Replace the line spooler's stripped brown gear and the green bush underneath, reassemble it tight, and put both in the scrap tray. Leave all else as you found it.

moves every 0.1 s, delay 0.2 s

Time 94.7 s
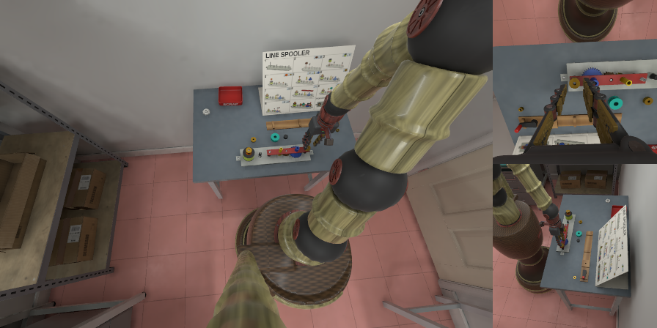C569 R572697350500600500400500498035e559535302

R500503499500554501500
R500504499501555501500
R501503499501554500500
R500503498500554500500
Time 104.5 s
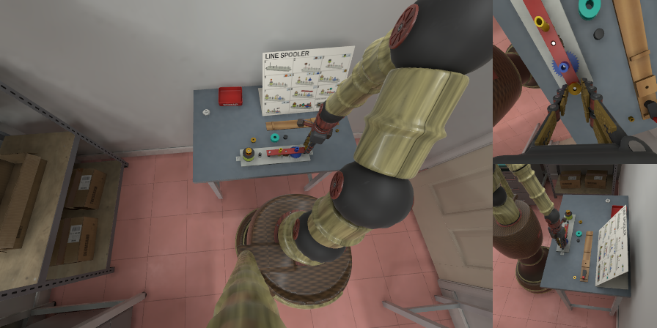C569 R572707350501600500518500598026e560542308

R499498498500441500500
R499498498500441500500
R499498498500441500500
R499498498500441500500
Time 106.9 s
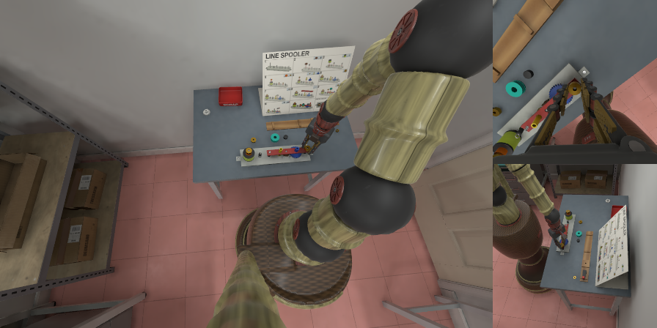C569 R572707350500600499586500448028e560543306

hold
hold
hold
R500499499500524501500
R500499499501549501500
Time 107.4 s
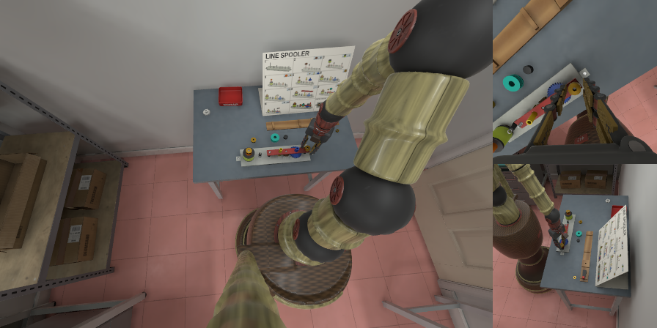C569 R572707350501600499588499452035e560543306

R500499499500559500500
R500498499500559500500
R500498499500559500500
R500499499500559500500
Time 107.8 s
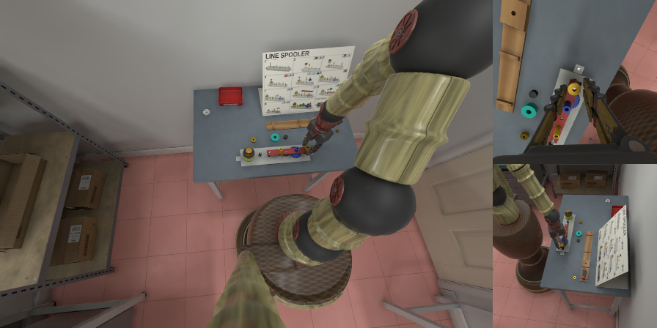C569 R572707350500600499537499407035e560543306

R500499499500559500500
R500499499500559500500
R500498499500559500500
R500498499500559500500
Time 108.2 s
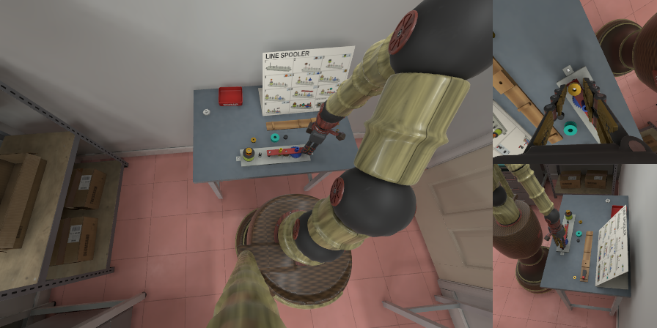C569 R572707350500600500452500412035e560543306

R500499499500559501500
R500499499500559501500
R500499499500559500500
R500498499500559500500
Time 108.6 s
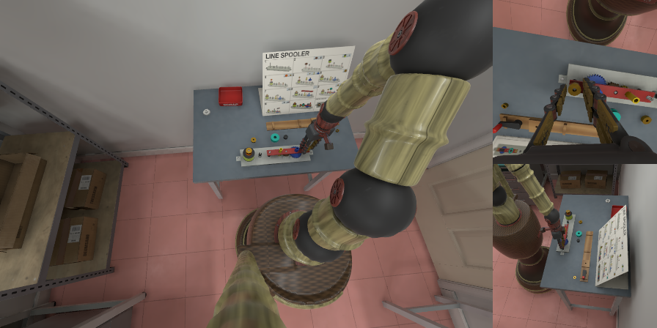C569 R572707350499600500402499482035e560543306

R500498499500559500500
R500498499500559500500
R500499499500559500500
R500499499501559500500
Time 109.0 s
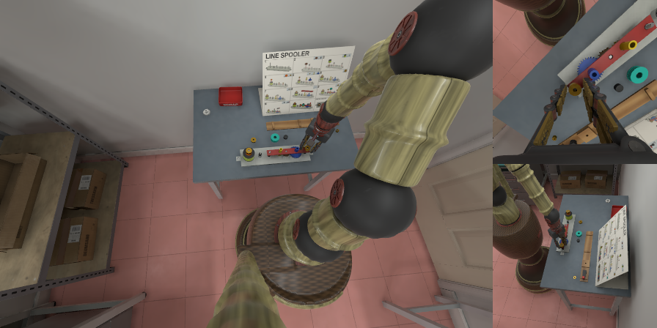C569 R572707350500600500424500565035e560543305

R500498499501559500500
R500498499500559501500
R500499499500559501500
R500499499500559500500
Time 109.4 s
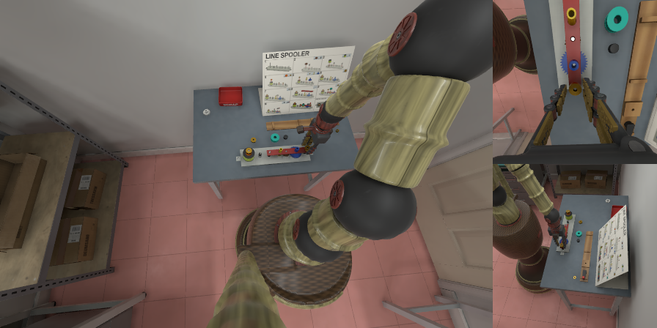C569 R572707350501600500502500600035e560543305

R500498499500559500500
R500498499500559500484
R500499499500559500500
R500499499500555500500
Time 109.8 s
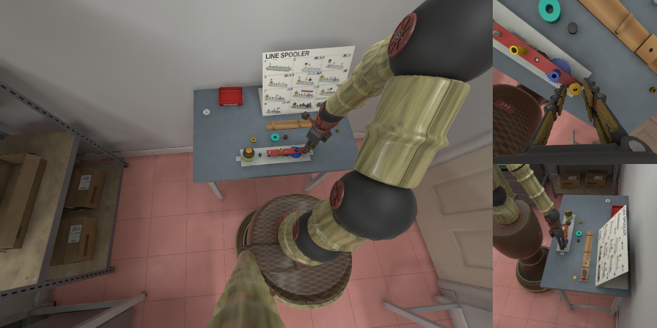C569 R572707349500600500579500562035e560543305

R500499500501534500500
R500498500501507500500
R500498499500477500500
R500498499500454500500
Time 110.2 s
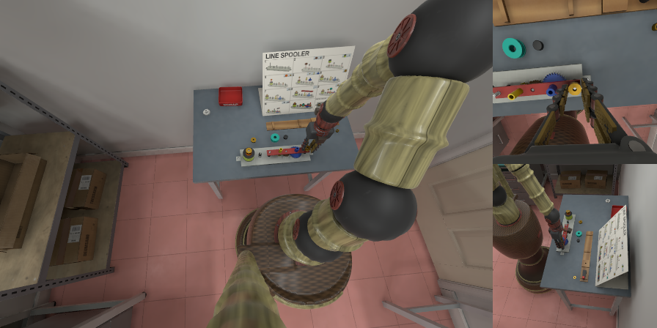C569 R572707350500600500600500504027e560544305

R500498499500443500500
R500498499500442500500
R500498499500442500490
R500498499500442500500
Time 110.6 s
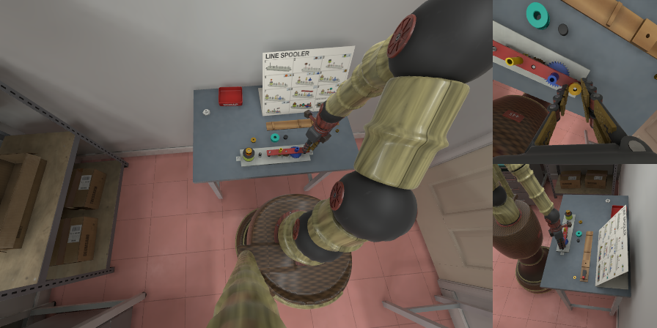C569 R572707350500600500576500565026e559544305

R499498499500442500500
R499498499501442500500
R499498499501442500500
R499498499500442500500
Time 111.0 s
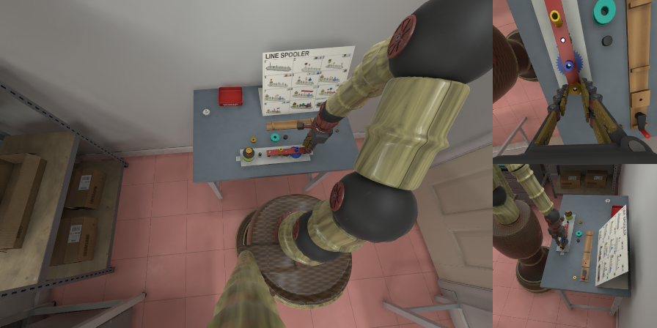C569 R572707350500600500499500600026e559544305

R499498499500442500500
R499498498500442500500
R499498498500442500500
R499498498500442500500
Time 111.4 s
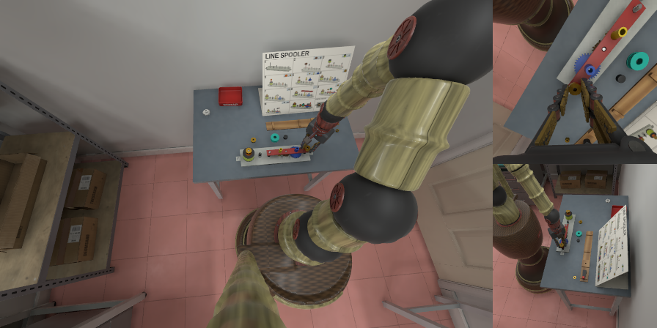C569 R572707350500600500423500564026e559544304

R499498498500442500500
R499498498500442500500
R499498498500442500500
R499497498500442500500
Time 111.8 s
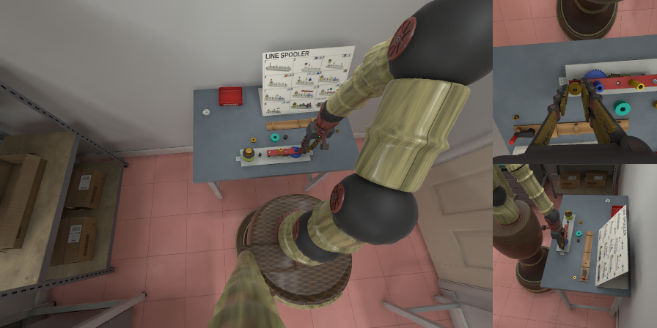C569 R572707350499600500402499483026e559544304

R499497498500442500500
R500497498501442500500
R500496498501442500500
R500496498500446499500
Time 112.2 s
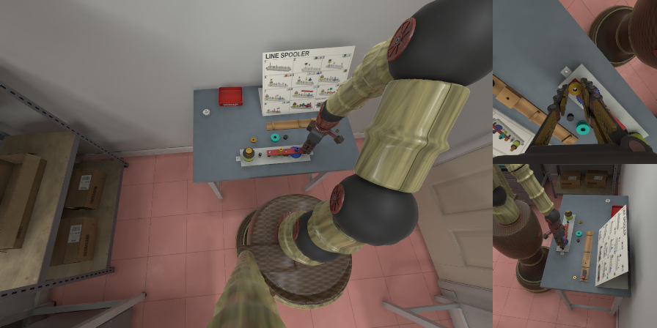C569 R572707350499600499450499414026e559544304

R500496498500466499500
hold
hold
R500498498500500500500
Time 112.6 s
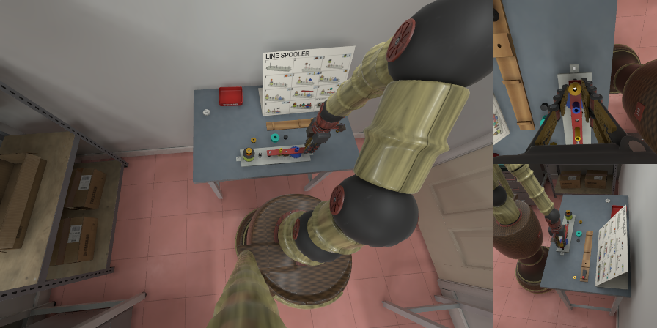C569 R572706349500600499510499400026e559544303

hold
hold
R500492499
R499485501
R497480507
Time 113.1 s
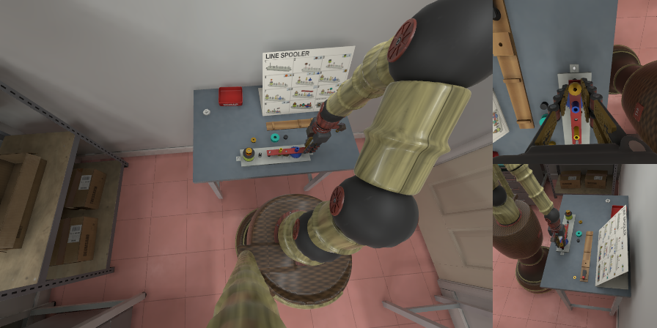C569 R572706350500600500510500401026e559544303

R495479516
R492485526
R490494532
R490499534
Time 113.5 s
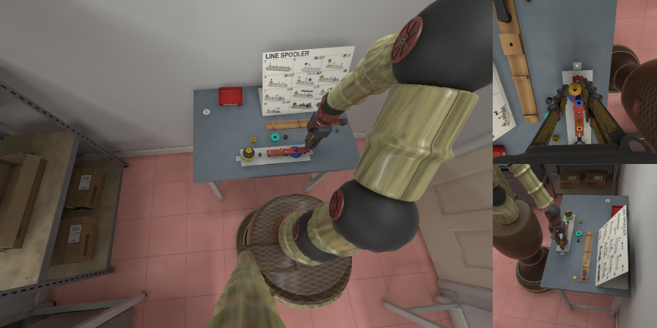C569 R571699354500600500510500401025e557541300

R490502532
R492510525
R494519518
R497527509
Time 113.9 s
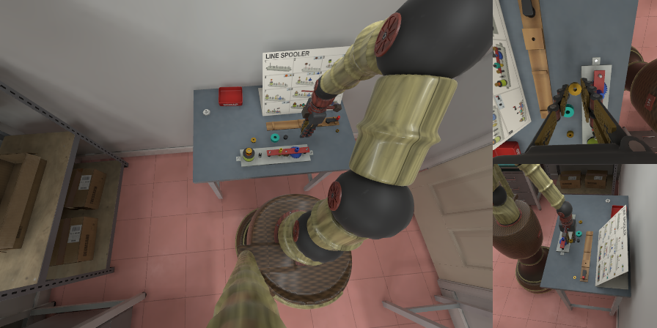C569 R566698367500600499510499401025e555544307

R499532502
R500531499
R501526499
R501518498
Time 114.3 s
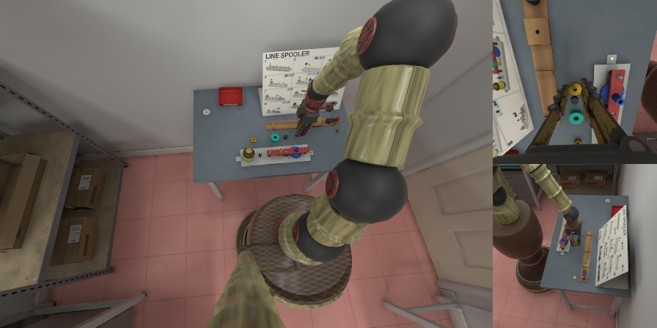C569 R565710372500600499510499401026e556552317

R500510498
R500503499
R500500499500500500512
hold
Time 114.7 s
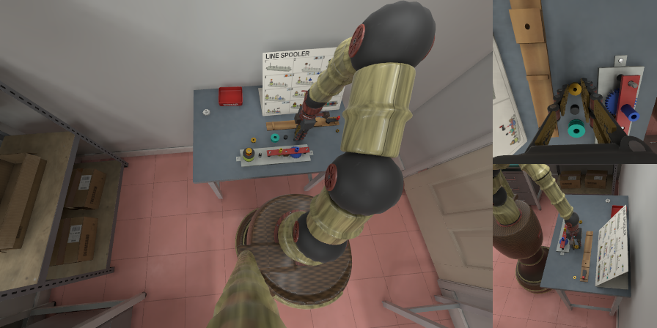C569 R565719372500600499510499400025e557557322

hold
hold
hold
hold
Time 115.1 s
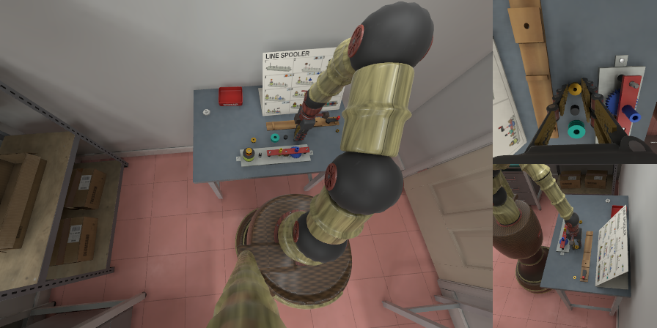C569 R565719373500600499510499400031e557558323

hold
hold
R500493499
R500486499500500500503
R500476499
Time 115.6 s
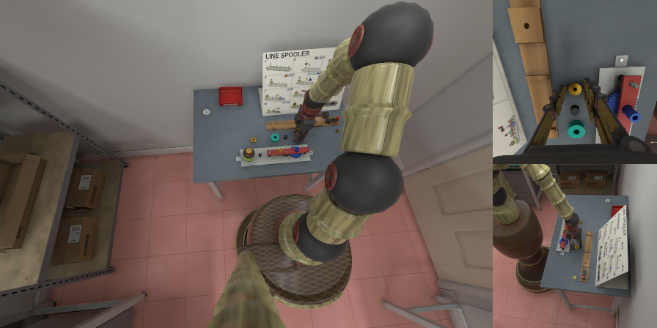C569 R565719372500600499510499400038e557558323

R500468499
R500465498
R499466497
R495472492
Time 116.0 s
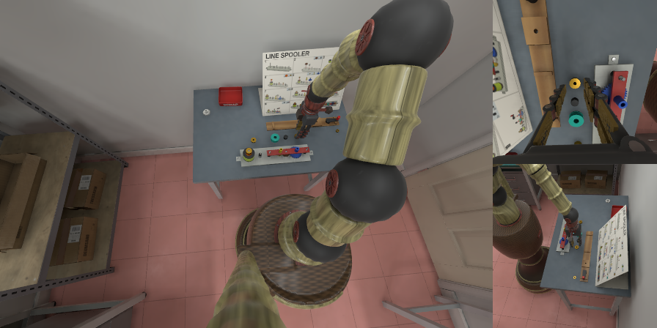C569 R565708372500600500510500400038e556552317

R491478485
R487488477
R484494471
R481498467
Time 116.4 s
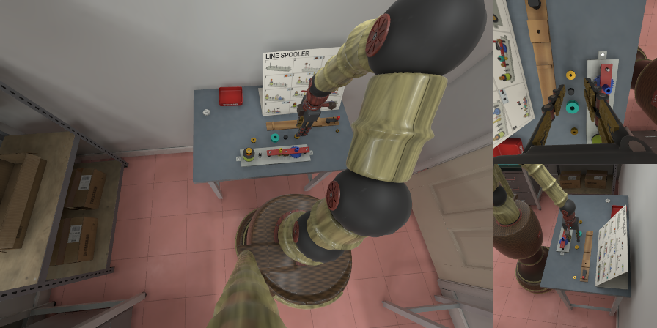C569 R562698368500600500510500401041e554544308

R481499467
R482502469
R485505474
R490513481
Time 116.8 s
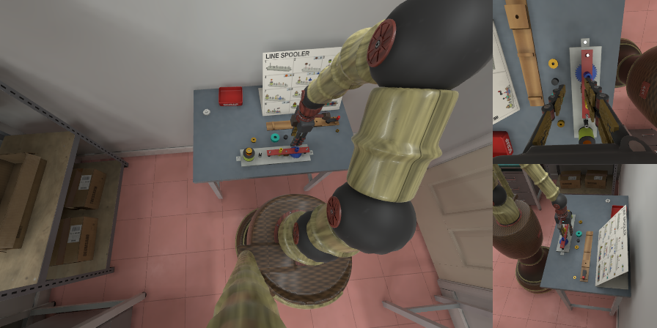C569 R554697355500600500510500400041e550540300

R494521487
R497524493
R499521498
R501515499
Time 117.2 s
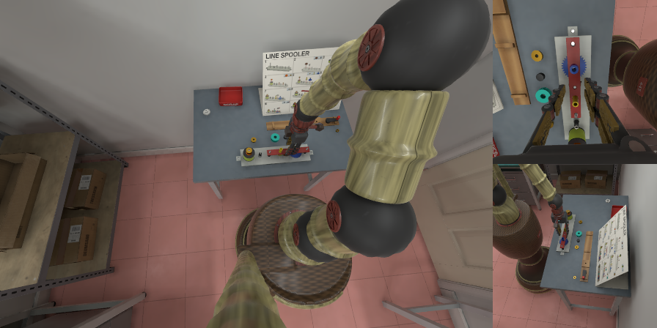C569 R550705348500600499510499400041e548541300

R501508499
R501503498
hold
hold
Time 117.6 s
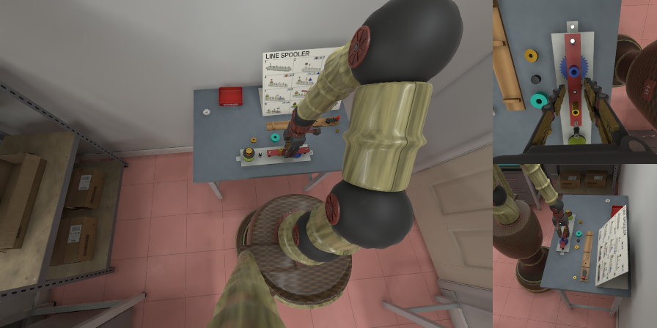C569 R549711348500600499510499401041e548546306

R500498499500500500479
hold
hold
R501499499
hold
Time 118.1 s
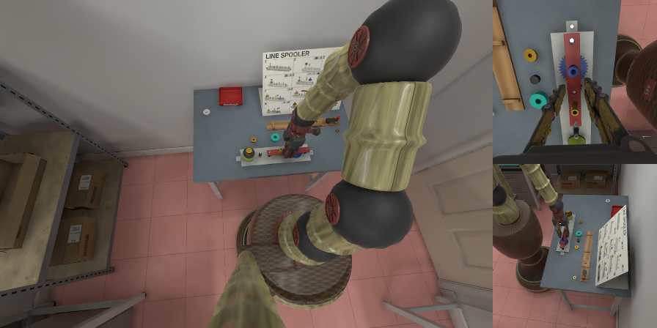C569 R549711348500600499510499400041e548546306

hold
hold
hold
hold
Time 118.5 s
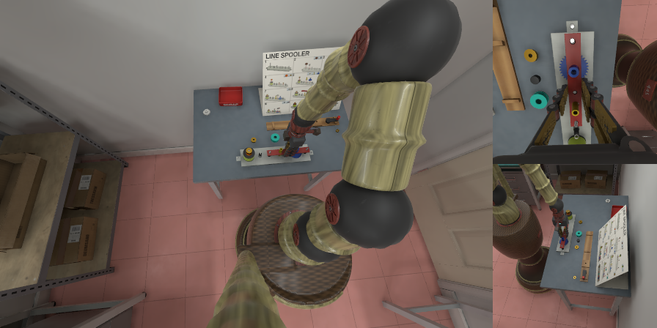C569 R549711348500600499510499400027e548546306

R501499499500500500490
hold
hold
hold
hold
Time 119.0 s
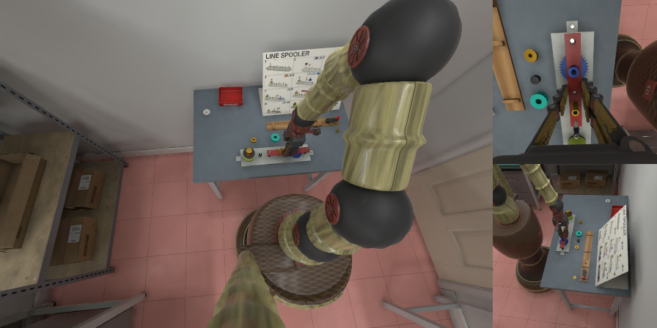C569 R550711348500600499510499400027e548546306

hold
hold
R500498499
R500497499
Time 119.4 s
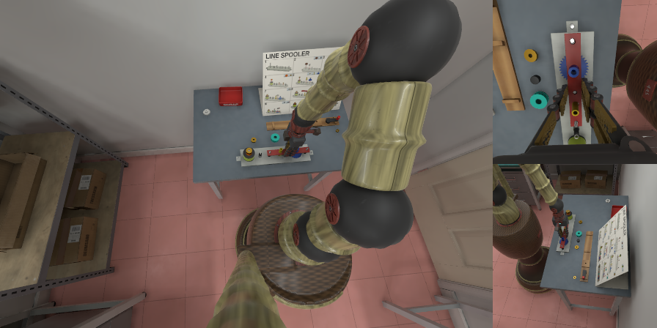C569 R550711348500600499510499400027e548546306

R500491499
R500484499
R501475500
R501470503
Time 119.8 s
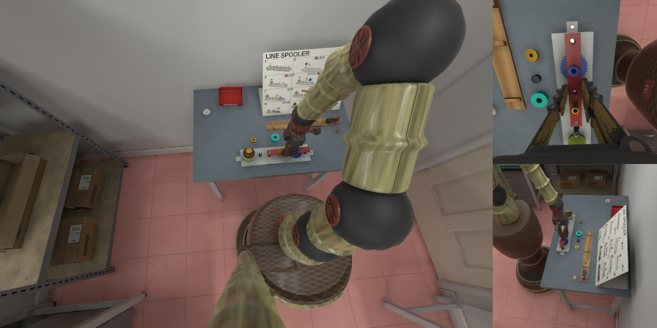C569 R549709347500600499510499400027e548545305

R501473511
R501480521
R502490531
R502499538
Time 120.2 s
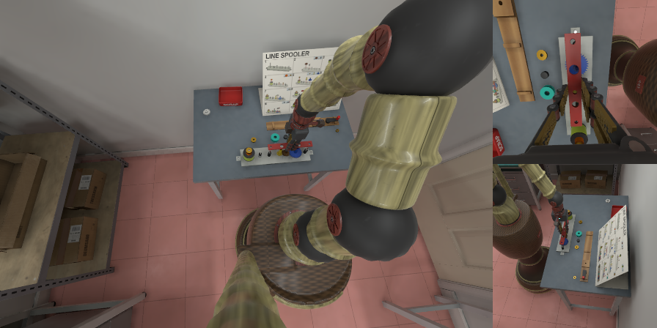C569 R549698351500600500510500400027e547540298

R502502545
R503502549
R503501547
R502502543
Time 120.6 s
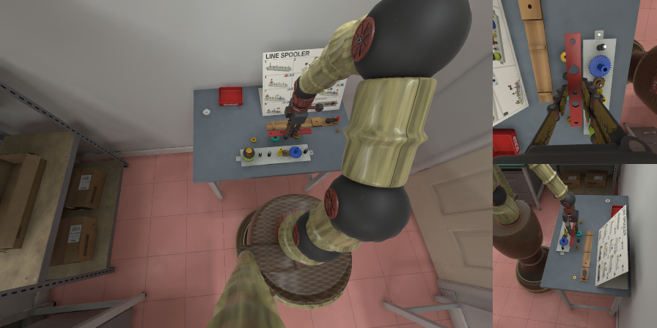C569 R550698369500600498510498401027e548543306

R502506535
R502512528
R501521518
R501527508
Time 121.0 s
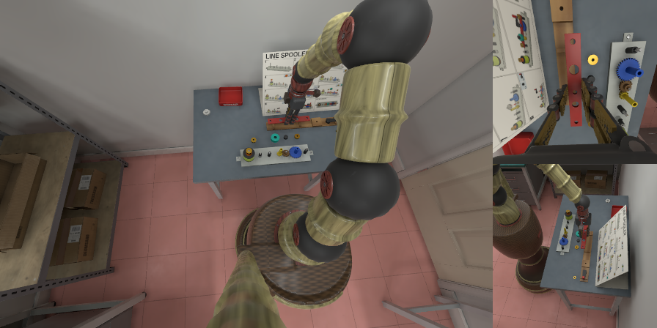C569 R551701386500600498510498401027e548550317

R501528502
R501525499
R500518498
R500511498
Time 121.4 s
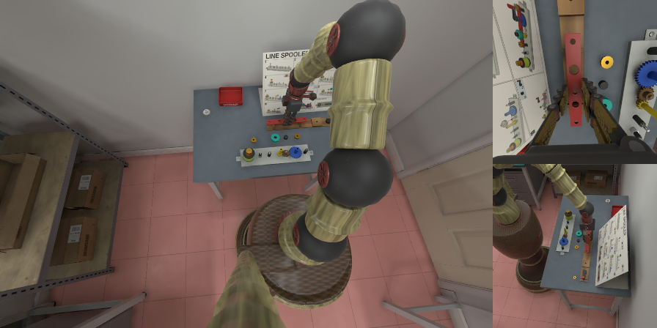C569 R551713390500600499510499400027e548559326

R500503499
R501500499501500500513
hold
hold
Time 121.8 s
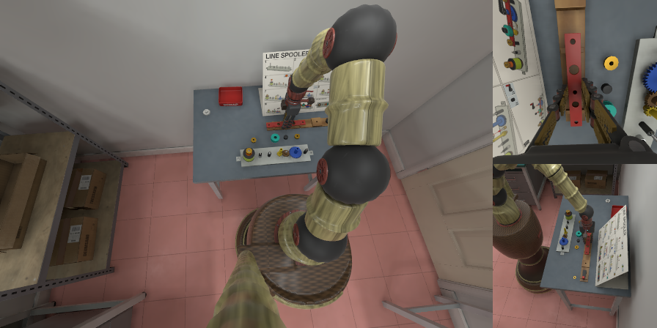C569 R551717390500600499510499400027e548562329

hold
hold
hold
hold
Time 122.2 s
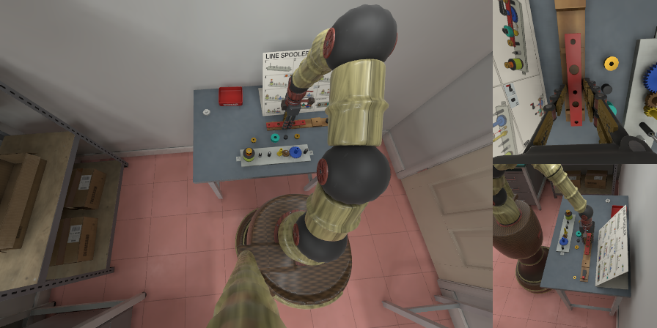C569 R551717390500600500510500400040e548562329

hold
R500492499500500501490
R500485499
R501475499500500500500
R501468498
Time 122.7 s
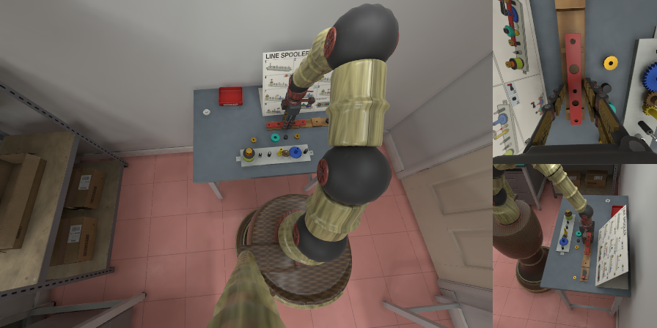C569 R551716390500600500510500400040e549562328

R500465497
R500469493
R499476486
R499483476
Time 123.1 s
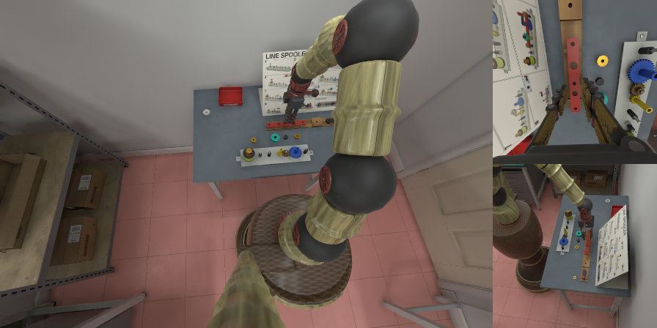C569 R551703389500600500510500400030e548554322

R498491467
R498496461
R497499454
R497499451
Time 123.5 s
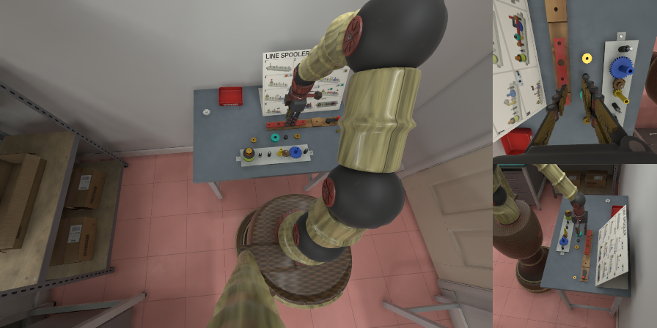C569 R550697378500600500510500400030e548547312

R497498453
R498499458
R499503466e499494490
R499509472e499499498
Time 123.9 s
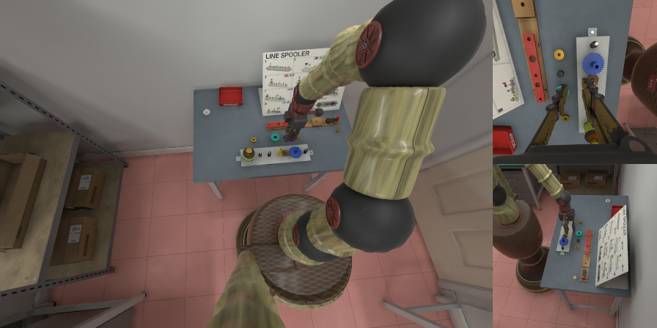C569 R549697359500600500510500400030e547541301

R499517481e499506509
R500524489e500513518
R501525494e500516523
R501522498e500515521
